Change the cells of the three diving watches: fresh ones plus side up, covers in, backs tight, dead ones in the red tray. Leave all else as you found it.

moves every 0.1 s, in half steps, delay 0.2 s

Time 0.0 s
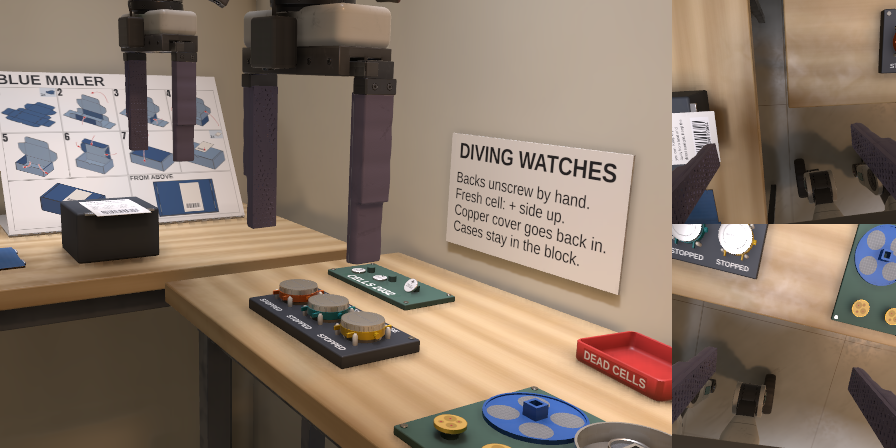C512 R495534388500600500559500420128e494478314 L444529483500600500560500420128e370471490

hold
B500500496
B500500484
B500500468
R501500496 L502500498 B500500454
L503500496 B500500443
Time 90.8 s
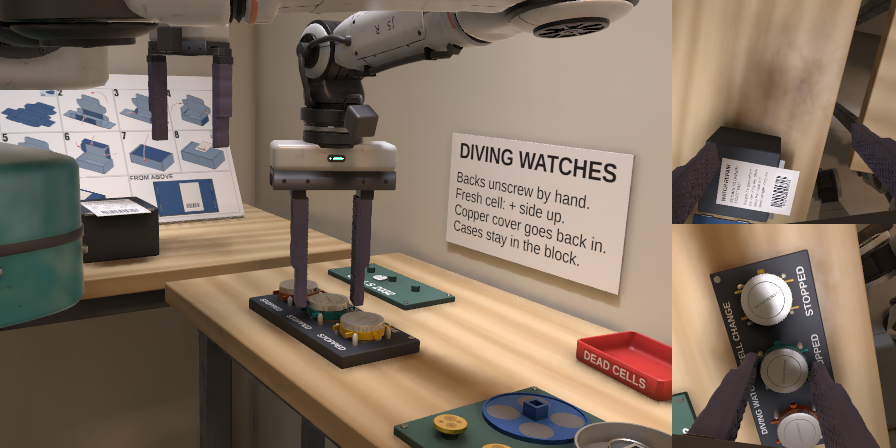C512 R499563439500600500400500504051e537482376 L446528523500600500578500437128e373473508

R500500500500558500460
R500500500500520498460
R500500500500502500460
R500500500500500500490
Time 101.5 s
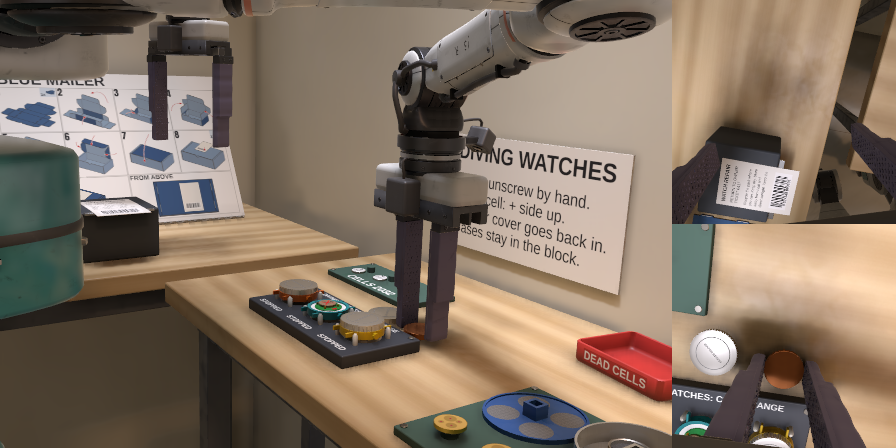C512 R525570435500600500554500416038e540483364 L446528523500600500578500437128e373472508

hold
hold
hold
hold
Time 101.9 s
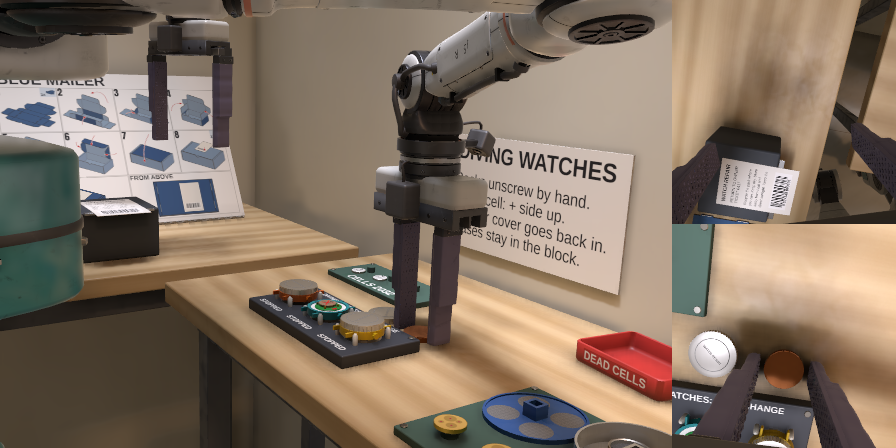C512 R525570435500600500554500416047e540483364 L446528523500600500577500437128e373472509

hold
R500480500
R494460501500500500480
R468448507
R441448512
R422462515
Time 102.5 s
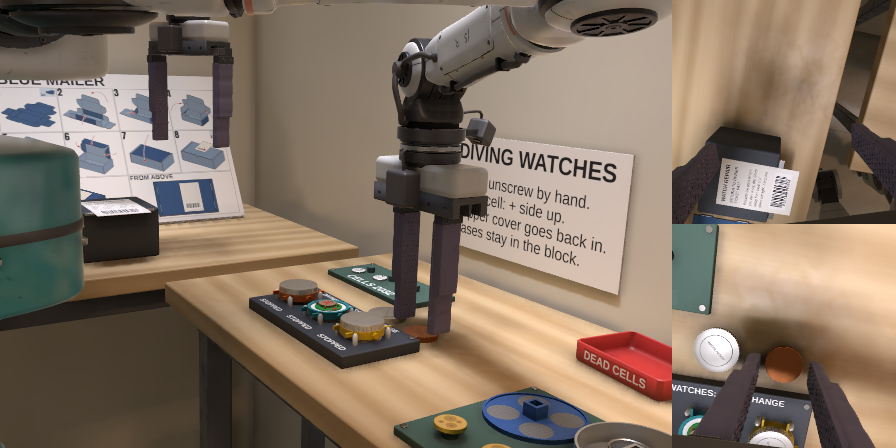C512 R523564435500600500553500415047e540480364 L446528523500600500577500437128e373472508

R418480514
R429494512
R443502511
R460508507
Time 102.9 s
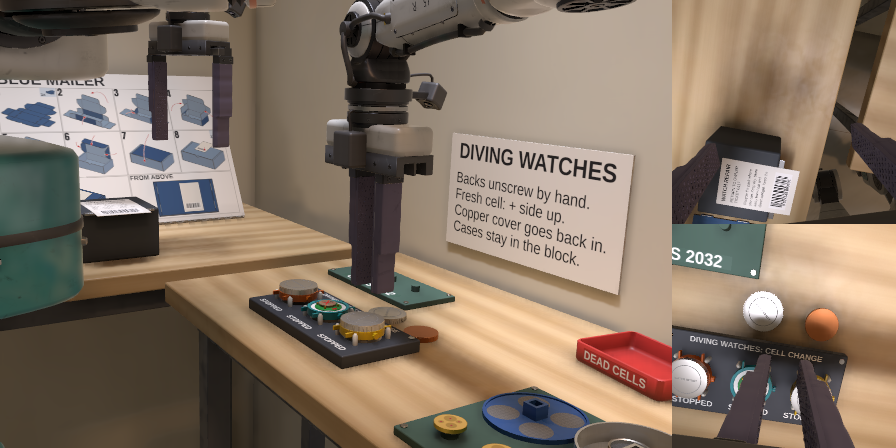C512 R507557438501600500554500416027e538478372 L446528523500600500577500437128e373472508

R475510506
R489510502e496500511
R498508500e500496500
R500504500
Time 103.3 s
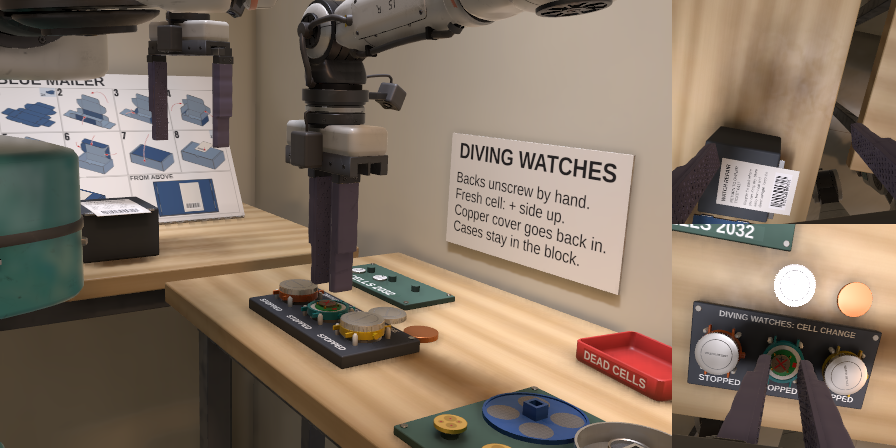C512 R499559440500600500554500416027e537478377 L446528523500600500577500437128e373472508

hold
hold
R500510500
R498518500
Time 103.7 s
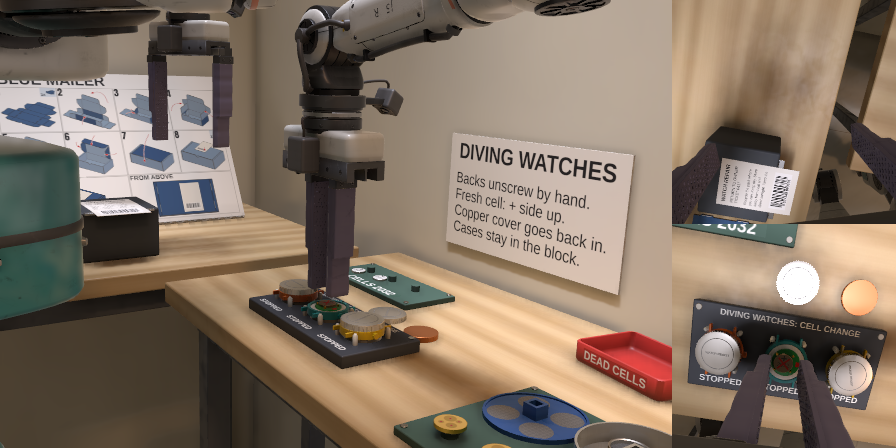C512 R499560440500600500554500416027e537478377 L446528523500600500577500437128e373472508

R498516500
R500512500
R500508500
R500504502
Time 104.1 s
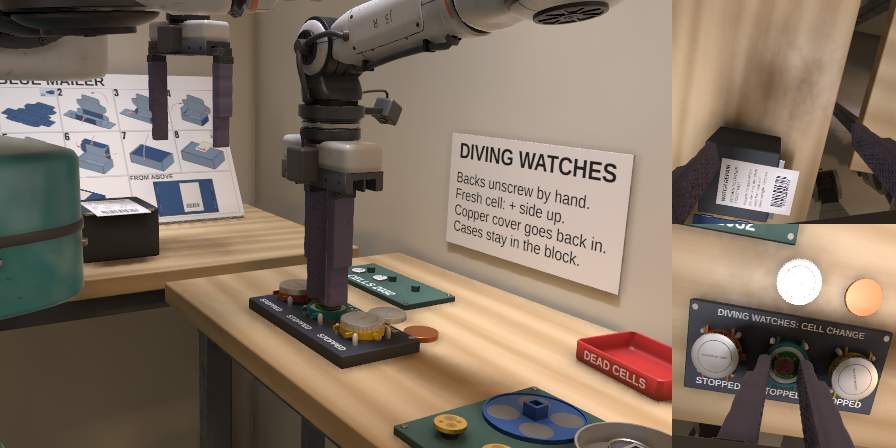C512 R499563440500600500554500416027e537480377 L446528523500600500577500437128e373472508

R500502502
hold
R500500500500500500497
R500500500500500500496
hold
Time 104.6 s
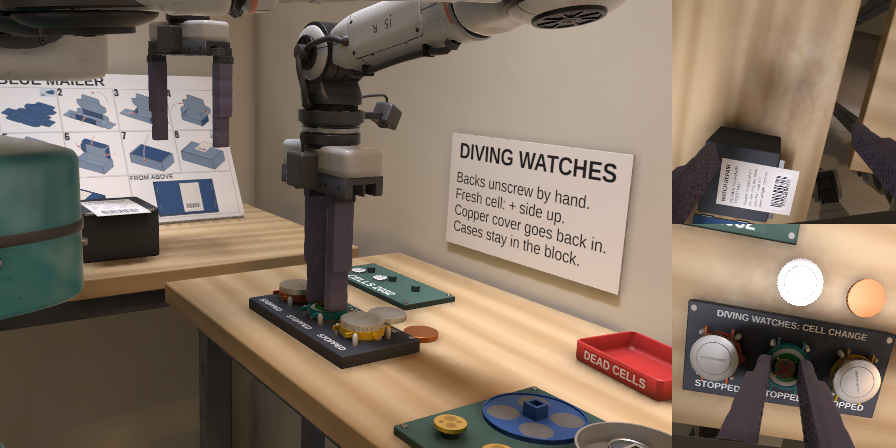C512 R499564440500600500554500416027e537480377 L446528523500600500577500437128e373472508

hold
R500500500500500500497
hold
R500500500500500500497
hold
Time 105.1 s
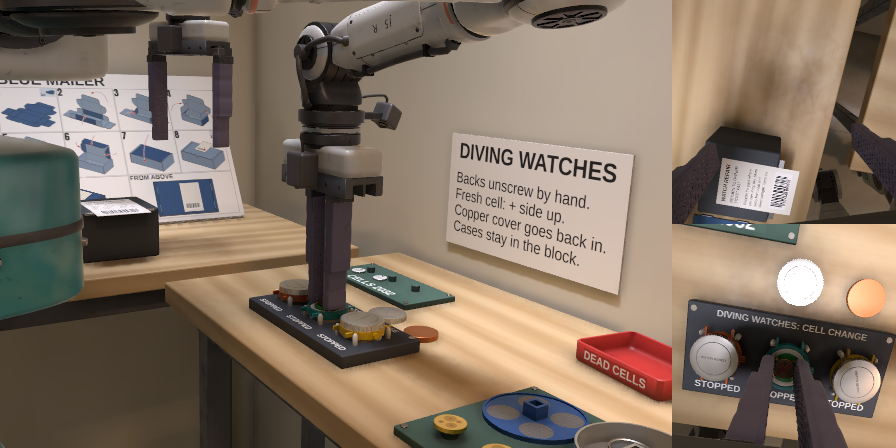C512 R499564440500600500554500416020e537480377 L446528523500600500577500437128e373472508

hold
R500500500500500500496
R500500500500500500509
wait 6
R500494500
R500488500
R500488500
R500492500
hold
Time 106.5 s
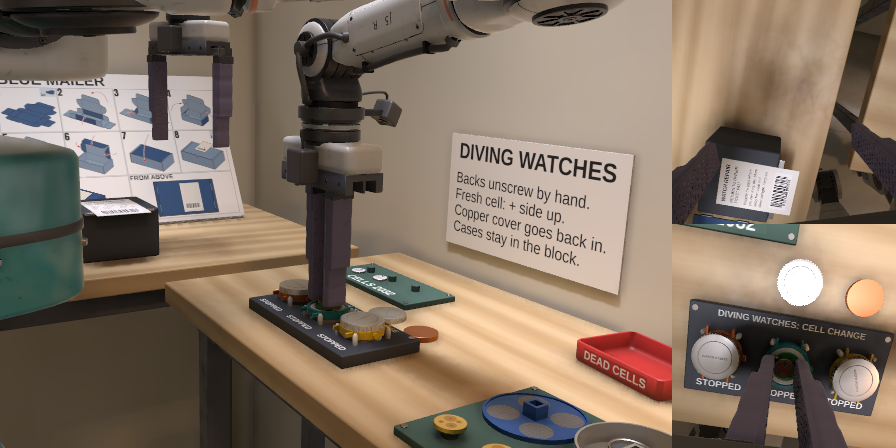C512 R499562440500600500554500416020e537479377 L446528523500600500577500437128e373472508

hold
hold
R513490494
R532478489500502500500
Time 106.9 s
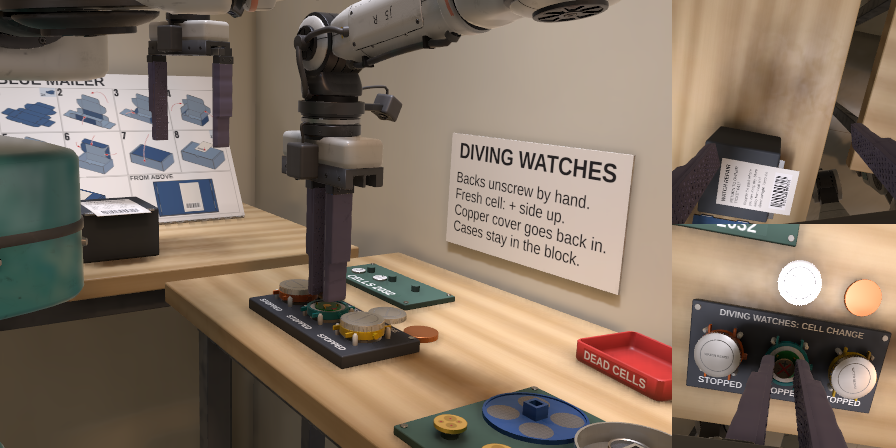C512 R499561440500600500554500416020e537479377 L446528523500600500577500437128e373472508

R560478484500504500500
R585484476500506500500
R598490472500506500500
R600494471500506498500
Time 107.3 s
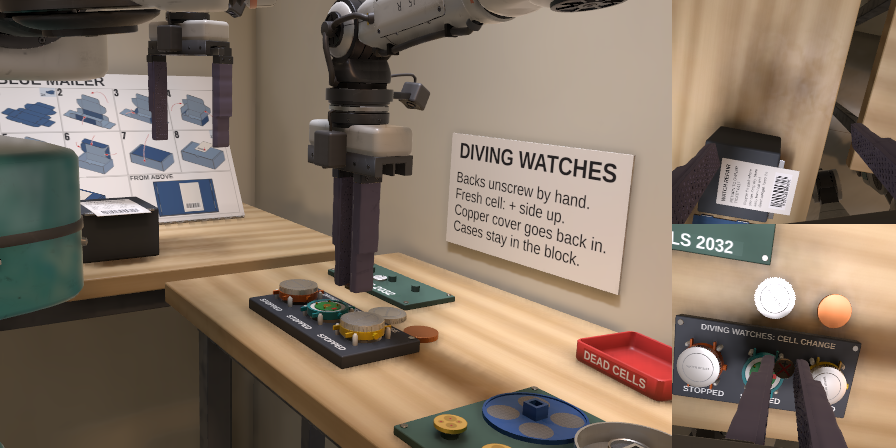C512 R511557436500600500551500414020e539478368 L446528523500600500577500437128e373472508

R600496471500506498500e503496448
R602498471500506498500
R602500473500506498500
R600502473500506498500
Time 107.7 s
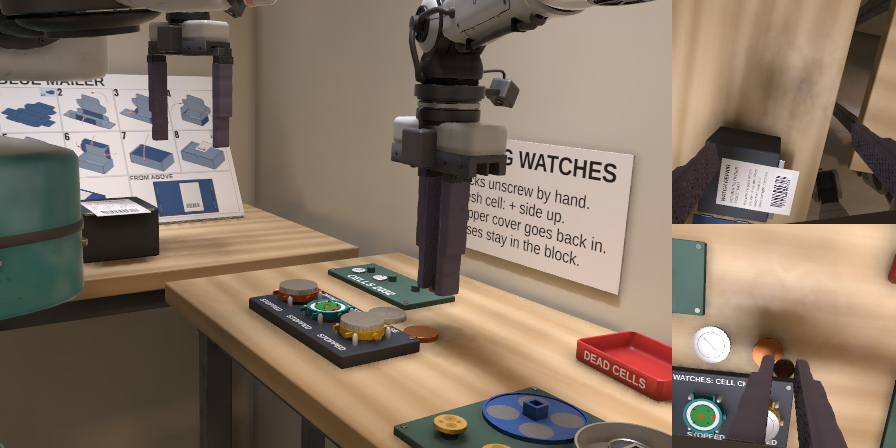C512 R534556430500600501547500412020e540478356 L446528523500600500577500437128e373472508

R600504471500506498500
R600506471501506496500
R598510472501506496500
R592512475500506498500
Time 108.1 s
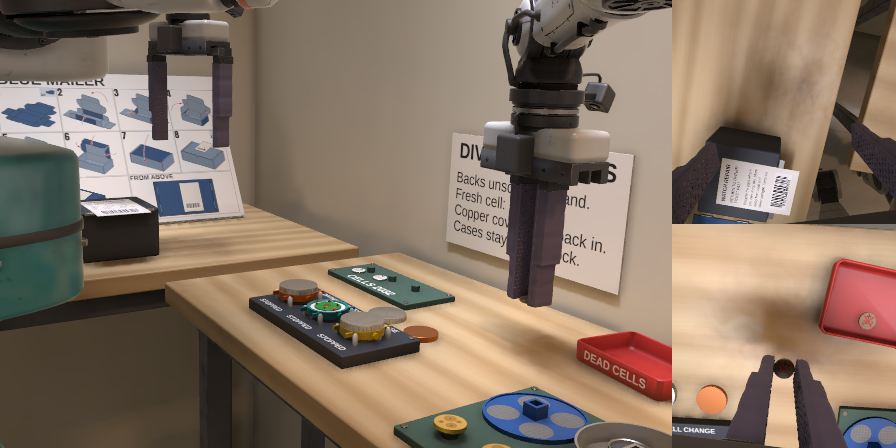C512 R556557424501600501543501410020e540480350 L446528523500600500578500437128e373472508

R577514479
R560516484500504498500
R542514489e501500508
R525512494
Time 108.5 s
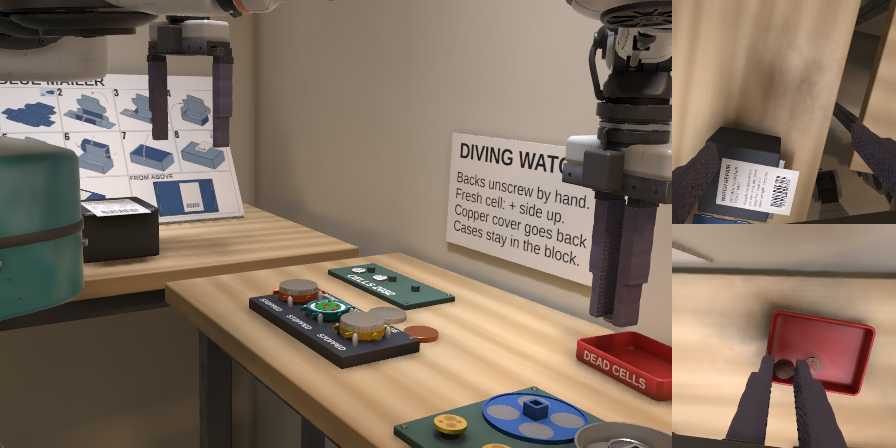C512 R573560419501600501540501408020e540482351 L446528523500600500577500437128e373472508

R513508498
hold
hold
hold
